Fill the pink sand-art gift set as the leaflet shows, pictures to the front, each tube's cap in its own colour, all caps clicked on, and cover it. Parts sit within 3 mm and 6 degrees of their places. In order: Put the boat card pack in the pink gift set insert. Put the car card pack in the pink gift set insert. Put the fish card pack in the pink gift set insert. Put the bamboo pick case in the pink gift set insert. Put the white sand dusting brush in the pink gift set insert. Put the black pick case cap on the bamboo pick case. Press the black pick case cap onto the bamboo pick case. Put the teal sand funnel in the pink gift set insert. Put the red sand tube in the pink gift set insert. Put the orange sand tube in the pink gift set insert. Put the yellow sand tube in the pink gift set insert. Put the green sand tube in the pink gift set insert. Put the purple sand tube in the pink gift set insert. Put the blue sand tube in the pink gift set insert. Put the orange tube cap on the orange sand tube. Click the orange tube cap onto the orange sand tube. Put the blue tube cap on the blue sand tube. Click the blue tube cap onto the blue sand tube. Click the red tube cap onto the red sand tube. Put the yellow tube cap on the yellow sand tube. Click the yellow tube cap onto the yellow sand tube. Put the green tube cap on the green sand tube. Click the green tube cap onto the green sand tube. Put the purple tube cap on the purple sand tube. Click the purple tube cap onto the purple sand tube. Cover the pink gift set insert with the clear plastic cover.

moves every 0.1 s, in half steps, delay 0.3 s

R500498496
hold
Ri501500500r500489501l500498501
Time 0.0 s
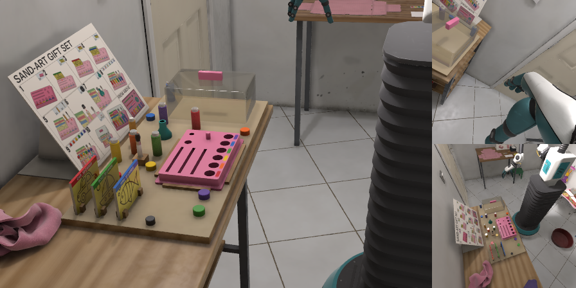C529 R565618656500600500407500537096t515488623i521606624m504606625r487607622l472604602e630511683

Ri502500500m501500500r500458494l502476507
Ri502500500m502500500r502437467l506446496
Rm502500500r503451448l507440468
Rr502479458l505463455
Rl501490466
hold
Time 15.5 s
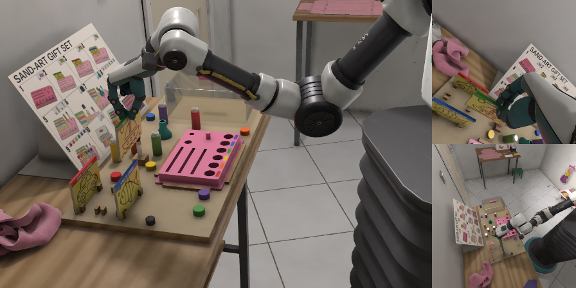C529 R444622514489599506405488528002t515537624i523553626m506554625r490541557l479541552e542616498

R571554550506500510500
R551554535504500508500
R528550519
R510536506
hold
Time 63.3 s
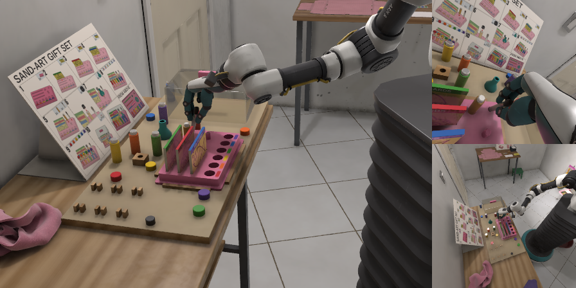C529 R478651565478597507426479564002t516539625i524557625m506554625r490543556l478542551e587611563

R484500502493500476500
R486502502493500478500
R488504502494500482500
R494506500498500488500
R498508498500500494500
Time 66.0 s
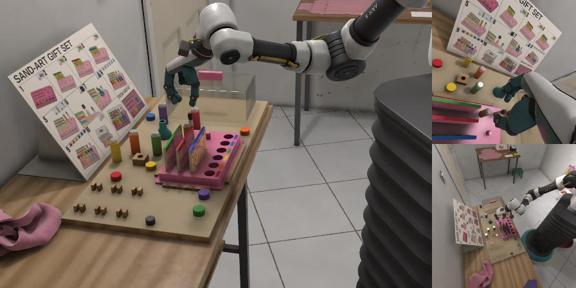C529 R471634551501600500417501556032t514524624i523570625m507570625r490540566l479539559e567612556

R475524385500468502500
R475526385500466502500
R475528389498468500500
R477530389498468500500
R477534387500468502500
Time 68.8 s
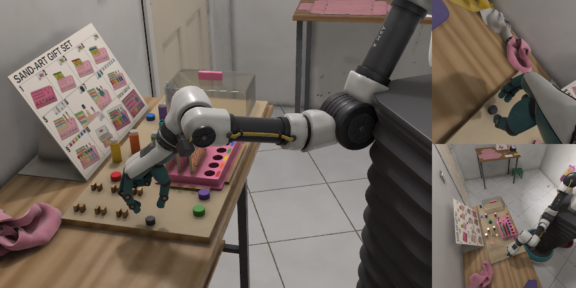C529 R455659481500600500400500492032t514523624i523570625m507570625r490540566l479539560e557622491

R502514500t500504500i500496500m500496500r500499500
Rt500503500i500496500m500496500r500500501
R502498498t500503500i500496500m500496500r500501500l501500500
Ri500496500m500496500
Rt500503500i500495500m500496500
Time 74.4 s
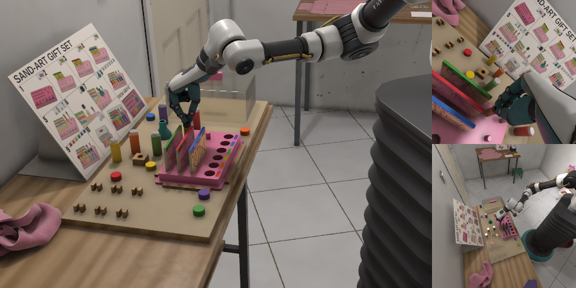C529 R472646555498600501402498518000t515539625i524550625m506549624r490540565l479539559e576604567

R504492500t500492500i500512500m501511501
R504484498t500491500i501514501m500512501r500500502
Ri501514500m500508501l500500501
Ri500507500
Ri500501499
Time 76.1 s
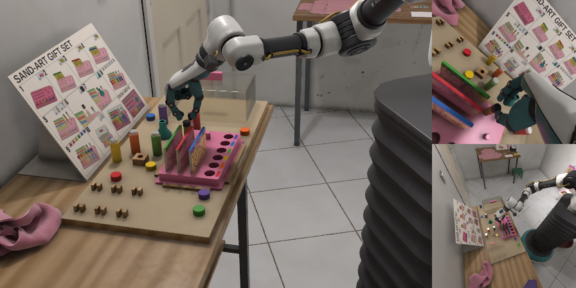C529 R473644555500600501402500518017t515531624i524563625m506563625r490540566l479539560e576602569

R432504580500510500500
R434516576500510500500m500505500
R453528555500508500500
R475530529
R492520510
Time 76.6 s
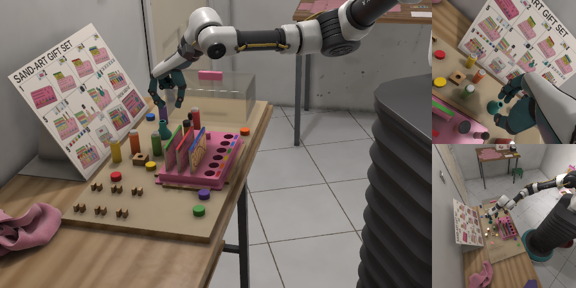C529 R462642569500600500403500523028t514526624i524568625m506568625r490540566l479539560e566601567

hold
hold
hold
hold
hold
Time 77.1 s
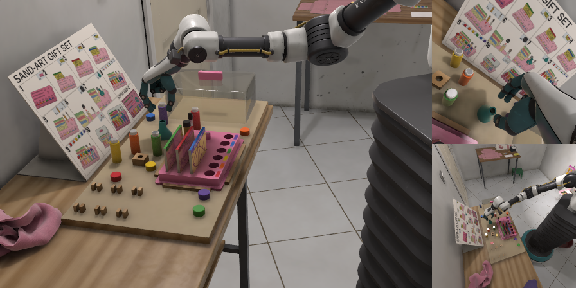C529 R455648577500600499404501527031t514524624i524569625m506570625r490540566l479539560e558603560

hold
R504496498
hold
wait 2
R502508498
R502522500502502500500
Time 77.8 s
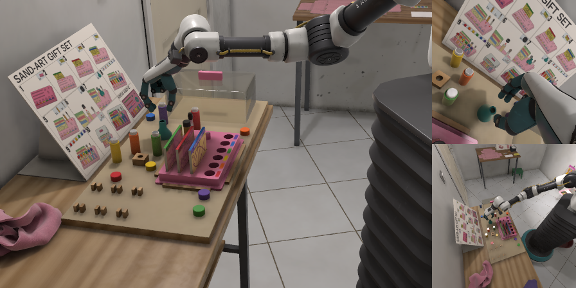C529 R455648577500600500404500527031t514524624i524569625m506570625r490540566l479539560e559603560

R502536500
R502542498t501500500i500499500m500499500
R502538498t501504499i500497499m500498499l500500499
R502528496t500504500i500495500m500495500l501500500
R502514498l500500501
R502504498t500502501i500496501m500496501l500500501
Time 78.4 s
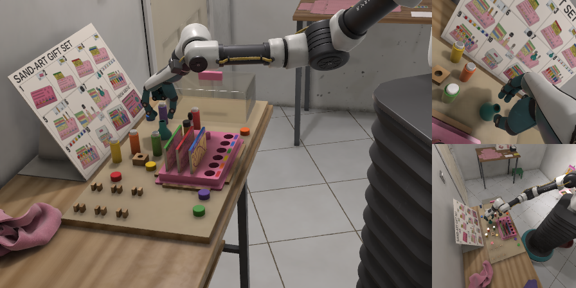C529 R455655577500600500404500528031t515524624i524569625m506570625r490540566l479539560e558606557

Rt500503501i500495500m500495500
Rt500504500i500494500m500495500
Rt500505500i500494500m500494500
Rt500505500i500494500m500495500
Rt500502499i500498499m500499499
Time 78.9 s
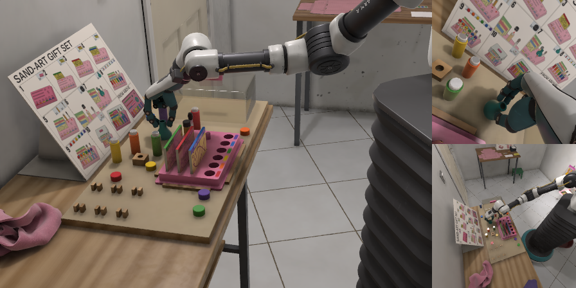C529 R455659577500600500404500528019t515529625i524563626m506563626r490540566l479539560e558607555

Rt501507498i499497498m500498498r500500499l500500499
Rt501511497i499495498m500496498r500500497l500500497
R502488498t501513496i499494498m500495498l501500497
R502474498500502500500r500500497
R508448494500506502500i498493498m499494498r500500497l501501497
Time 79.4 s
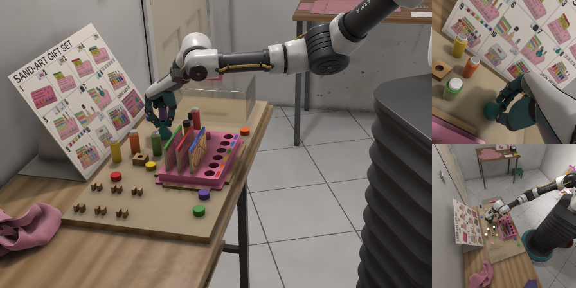C529 R455659577500600500404500528013t515531625i524558626m506559625r490540566l479539560e558607555

R516424488500512502500
R530408481500518500500r500500497l500500498
R543406473500522500500r500500497l500500498
R557414465500522500500
R567422460500522500500r500501498l500501498
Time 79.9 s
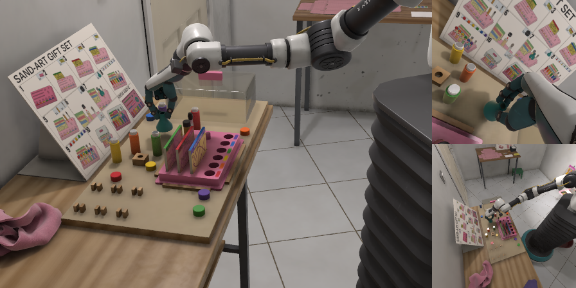C529 R456651576499600500405499532011t515532624i524558626m506559625r490540561l479540555e560605560

R577442452500522500500
R583468446500524500500
R579506448500522500500r499501499l500501499
R565546457500522498500
R545574469498520498500
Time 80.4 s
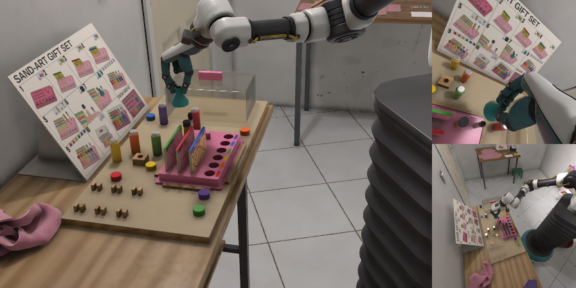C529 R470631568498600501413498549011t515532624i524558626m506559625r491541557l479541552e571593575

R524582481498518498500i499492497r500502499
R510570490500512500500
R504554494
R502532496
R500514498
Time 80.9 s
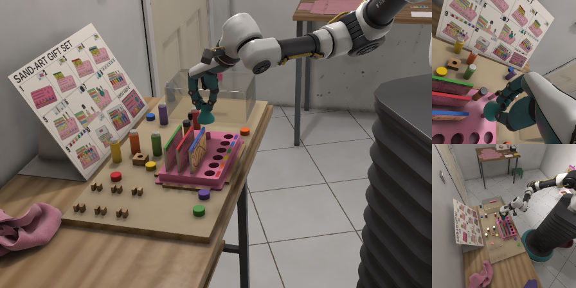C529 R484640559498600501422498563011t515532624i524558626m506559625r490541557l478542552e581605568

R500502498
hold
hold
R502496498502500500500
R504496500
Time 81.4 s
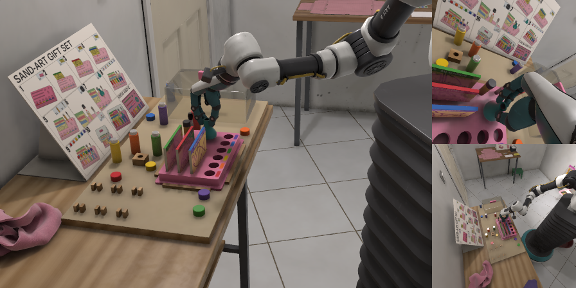C529 R485651558498600501425498566011t515532624i524558626m506558625r490543556l478542551e583612561

R504500498502498502500
R502504498502498502500
R502508498
R502508498
R500506498
hold
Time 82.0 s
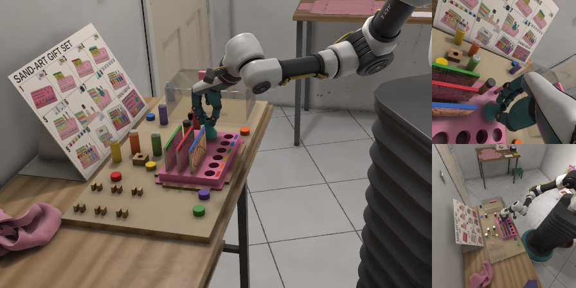C529 R485651559498600502424497565011t515532624i524558626m506558625r490543556l478542551e584612561

hold
hold
Rt500509498i499495498m500496498
Rt500503499i500498499m500499499
Rt500499500i500501500m500501500
R500494498t500497500i500503500m500503500
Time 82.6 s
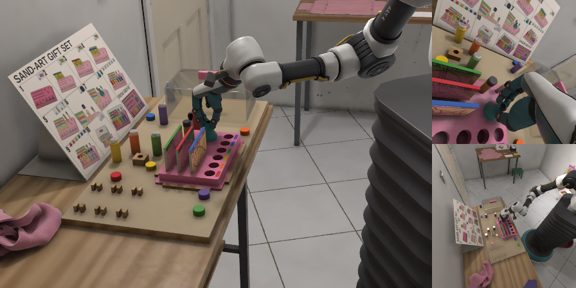C529 R486652559497600503424496565011t515532624i524558626m506558625r490543556l478542551e584613560

R500478498t500496500i500505500m500505500
R498460498500496500500t500493500i500510500m500509500r500498504l500499501
R492444498500484500500t500497500i499507500m500506500r500499503l501498505
R486438500500472498500t501498500i499506500m500505500r500498507l500499504
R478440501500462498500t501496500i500506500m500505500r500500504l500499503
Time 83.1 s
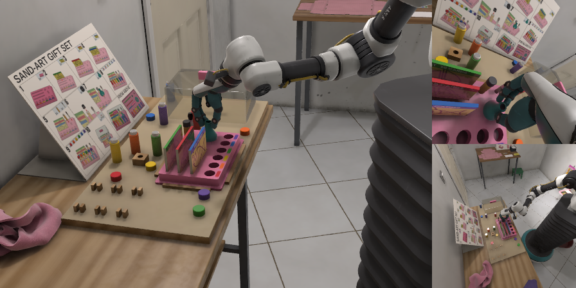C529 R486652559497600503424496565016t515529624i524560625m506561625r490543556l478542551e584612561

R470450501500458498500r500500504l500500502
R464460501500458500500t500497500r500500502
R458464503500458500500r500500502l500500502
R456470505500458498500r500500502
R452474511500458498500l500500502
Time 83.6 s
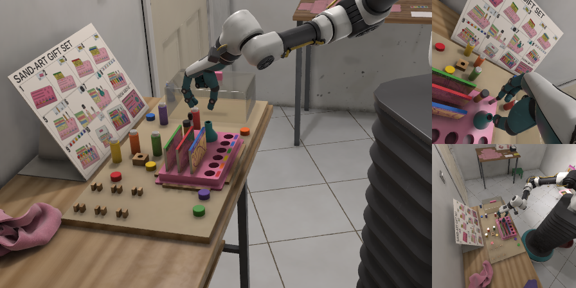C529 R482638560498600502411497545035t515522624i524572625m506572625r490541563l478540556e580591579

R452482517498460500500r500499501l501500501
R453490523498460500500
R461500529500458500500l501499501
R469508533500458500500
R485516540502458500500
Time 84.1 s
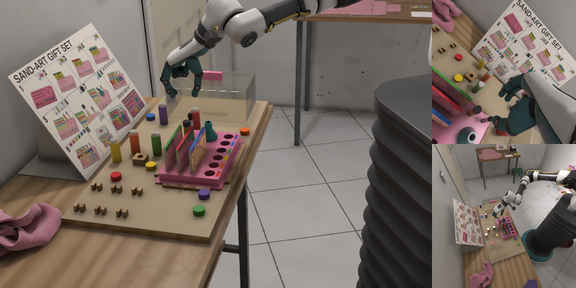C529 R471632562498600501401498510037t515521624i524573625m506572625r490541566l478540559e573577584

R497520542500458500500
R513522542502458500500
R521522539500458500500
R529522537500458500500
R531522533500458498500
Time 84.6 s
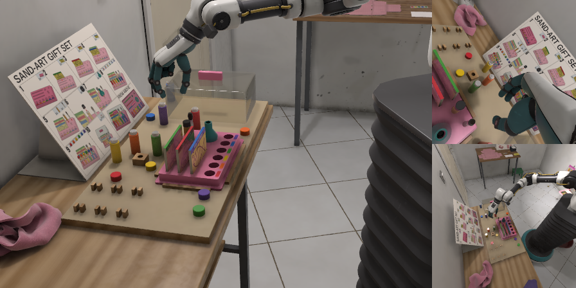C529 R464634570499600501402499478037t515521624i524573625m506572625r490540566l479539560e568581581

R535520531502458498500
R537520527500460500500
R537520525500470500500
R534518521500482500500
R522510511500492500500
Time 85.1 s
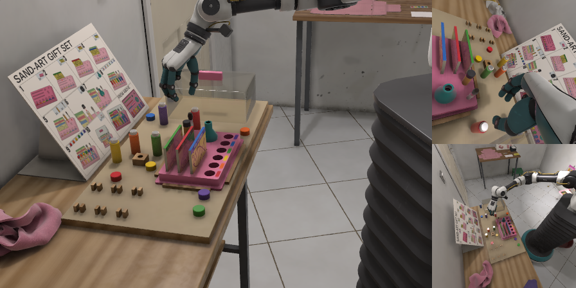C529 R471641581500600500418500442037t515521624i524573625m506572625r490540566l479539560e566578581

R510502502
hold
hold
hold
R502508498502498498500
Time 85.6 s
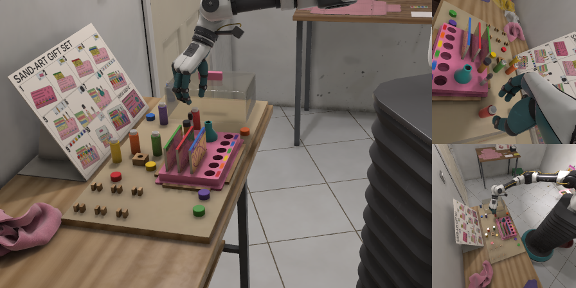C529 R477646586499600500428499431037t515521624i524573625m506572625r490540566l479539560e567577582

R502522498
R502536496
R502542496i500499500
R502540496t500505499i499497499m500498499r500500499l500500499
R502530496t500505500i500495500m500495500r499500500
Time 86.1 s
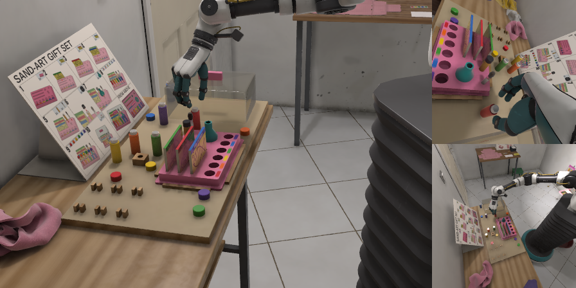C529 R477649586500600500429500430037t515521624i524573625m506572625r490540566l479539560e566580580

R502514496r500501500
Rt500503500i500496500m500496500r500500501
R502496498t500503500i500495500m500495500l500500501
Rt500504500i500495500m500495500
Ri500496500m500495500
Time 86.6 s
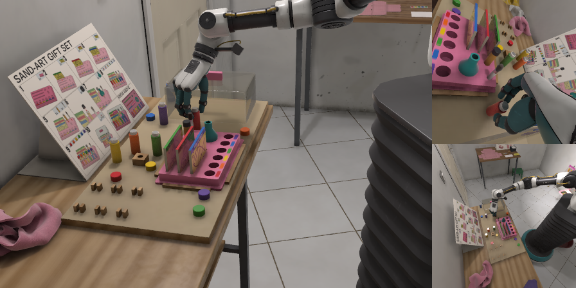C529 R477657585500600500429500430028t515525624i524569625m506568625r490540566l479539559e564587576

Rt500504500i500495500m500495500
Rt500499500i500495500m501500500
Rt500502499i500499499m500499499r500500499
Rt500507498i499499499m500497498r500500498l500500499
R500488496500502498500t500509498r500500497l501500497
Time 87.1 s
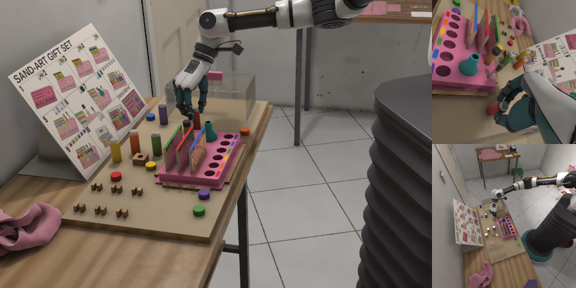C529 R477657585500600501429500430019t515528625i524563626m506562626r490540567l479539560e564587576

R496470492500504500500i499497499r500500497
R486452484500512500500t501508498i499496499m500496499r500500497l501501497
R475440471498524502500r500500497
R465442461498534502500r500500497l501500498
R465450457498540504500t500508498r500500497l500500498
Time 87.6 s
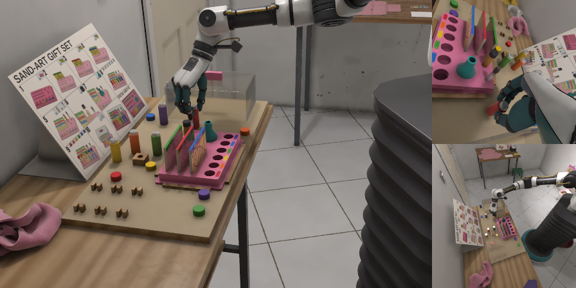C529 R476654585500600500427501432018t515529624i524562625m506562625r490540563l479539557e564586576

R467458455498542504500l500500498
R469462453496542504500m500495498r500501497l500500498
R469464451496542502500t500509498i500495499l500501498
R471466451496542502500
R471466449498542504500r500501499l500501499
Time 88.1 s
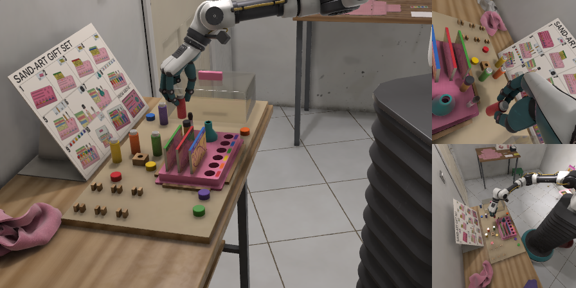C529 R467642576498600499410498457018t515530624i523562625m506562625r490540559l479540554e568581580

R473468447498540504500t501511497i499495498l500501499
R477470445498540502500m500494498r499501499
R479470444498542502500r499501499l500501499
R483470442498542504500
R487470442498542504500
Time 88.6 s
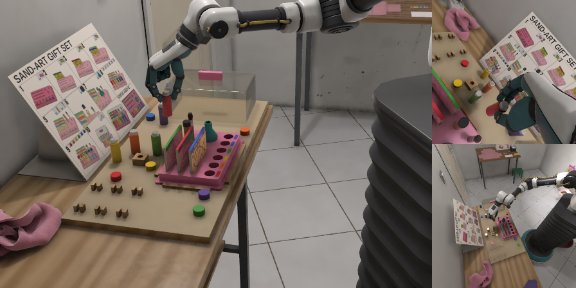C529 R460634563495600497401495491017t515530624i524562625m506562625r490541557l478541552e567590575

R493472440498542502500
R497474438498542502500
R505476438498540502500
R513480438498540502500
R519482438498540502500
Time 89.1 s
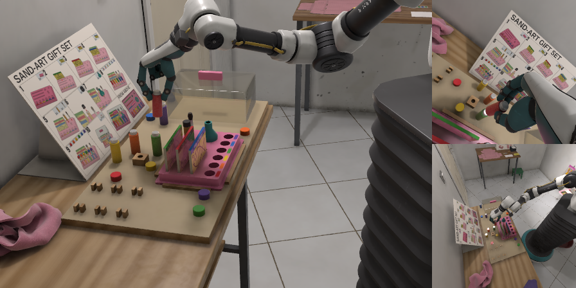C529 R456628549492600497404493527017t515530624i524562625m507562625r490542556l478542551e560607558

R525486441500540502500
R533490445500540502500
R541496447498540502500
R545498451498540502500
R549502455498540500500
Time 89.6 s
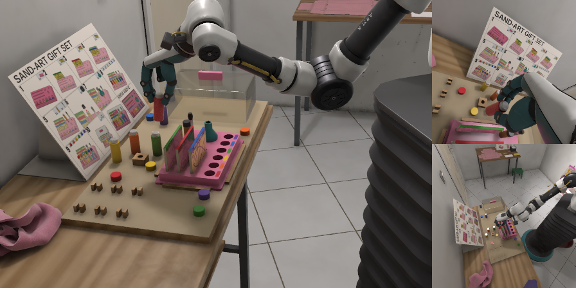C529 R460624535489599498419492559017t515530624i524562625m507562625r490542556l478542551e554618532

R551508459498540500500
R553514463498542502500
R555518467498542502500
R555522471498540502500
R555532473498540500500
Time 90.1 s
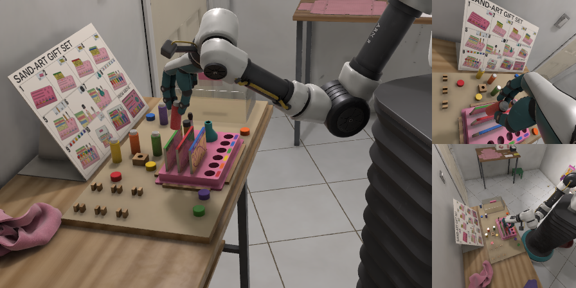C529 R471625524486599500445492583017t515530624i524562625m507562625r490542556l478542551e557624510

R553546477498540500500
R544562483498534500500
R530578489498522502500
R516578494500512500500
R508562498
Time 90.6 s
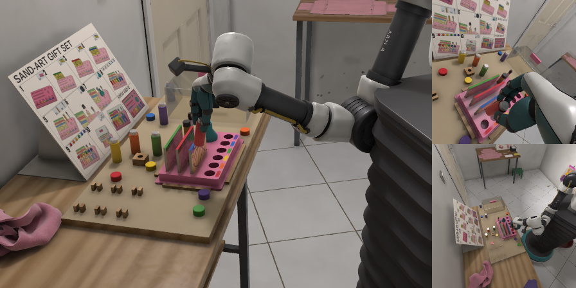C529 R484634517485599503477494597017t515530624i524562625m507562625r490542556l478542551e566626496

R502538498
R500516498
hold
hold
R502496498
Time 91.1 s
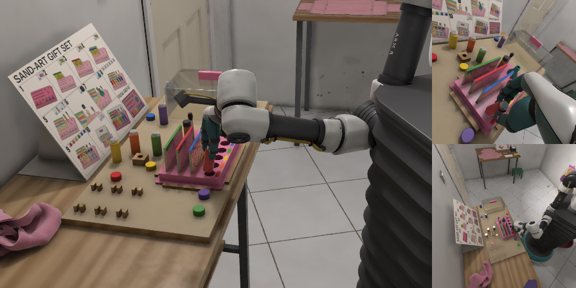C529 R487649517485599504485494599017t515530624i524562625m507562625r490542556l478542551e574628495

hold
R504496498502498500500
R504498496
R504502496
R502504498
R502502498
R504500498
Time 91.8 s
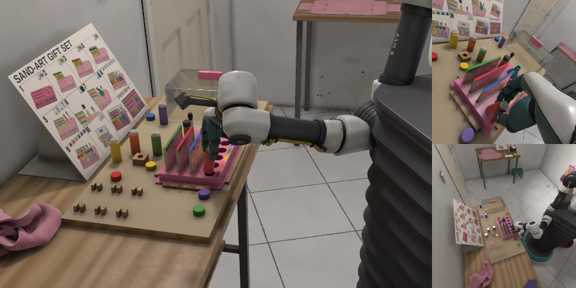C529 R487649517485599504484493599017t515530624i524562625m507562625r490542556l478542551e575629495

R506500498
hold
R502500498
R498500498498500494500
R494502500496500488500
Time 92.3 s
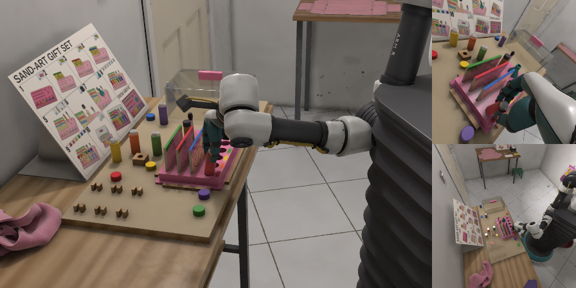C529 R488650516485599505484493598017t515530624i524562625m507562625r490542556l478542551e576629495

R490500502496500484500
R490504502496500484500
R492504502496500486500
R494506500496500488500
R496506498
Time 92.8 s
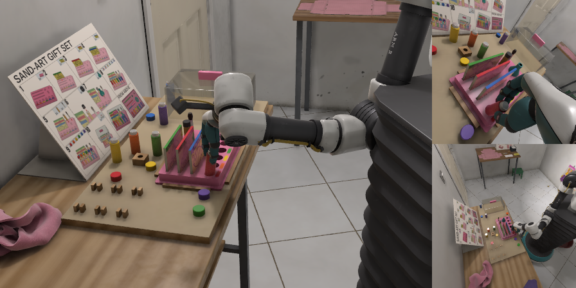C529 R487651516492600503484496599017t515530624i524562625m507562625r490542556l478542551e572628496

R498506498
R502508498m499494497r500501500
R502508500
R502506498
hold
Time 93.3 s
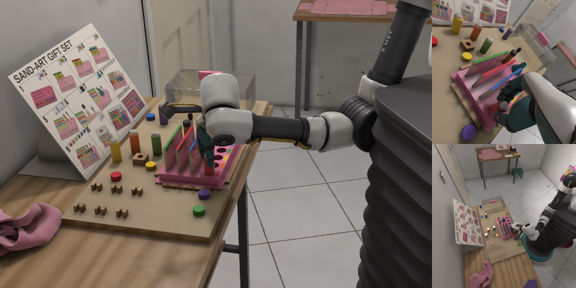C529 R486654517500600500483500599017t515530624i524562625m507562625r490542556l478542551e567627497

R502498498
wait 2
Rt500505499i499498500m500497499
Rt499500500i500499500m500499500
Rt500498500i500502500m500502500
R502494498t500496500i500504500m500504500
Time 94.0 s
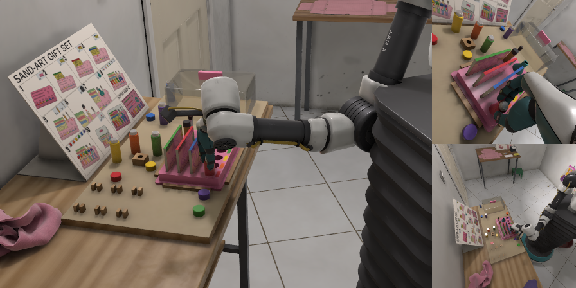C529 R486655517500600500483500599017t516530624i524562625m506561625r490543556l478542551e568627497

R502478498i500504500m500504500
R500456498i500504500m500504500r500500501l500500501
R500434498m500503500r500499502l500498504
R496424504t500496500i500506500m500506500r500498506l500499503
R473440523500498500500r500499504l501498505
